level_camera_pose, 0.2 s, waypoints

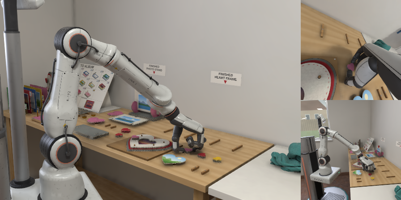R 170 532 1387, 3 100 0, 97 -3 26, 17, tips 24 40 154, 24 94 156, 9 62 105, -14 57 93, -30 55 84. Base. Camera 1310, 0 21 98, 100 -1 0
R542633597503600500597497526017t500500500i500500500m500500500r500500500l500500500 B500500500

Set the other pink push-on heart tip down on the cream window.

R542633597503600500597497526015i500496500m500500499
